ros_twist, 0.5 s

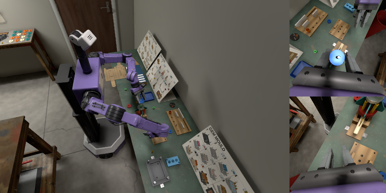R 433 -393 125, -39 40 -83, 72 70 0, 31. L 428 -162 220, 28 -51 -81, -87 -49 0, 48. Base. Camera 296 -880 1171, 13 61 -78, 99 -16 4

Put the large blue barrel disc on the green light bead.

right_twist: {linear: {x: 0.000, y: 0.000, z: 0.000}, angular: {x: 0.00, y: 0.00, z: 0.00}}
right_gripper: {position: 0.031}
left_twist: {linear: {x: 0.000, y: 0.001, z: -0.093}, angular: {x: 0.00, y: 0.00, z: 0.00}}
left_gripper: {position: 0.038}
cmd_vel: {linear: {x: 0.000, y: 0.000}, angular: {z: 0.000}}
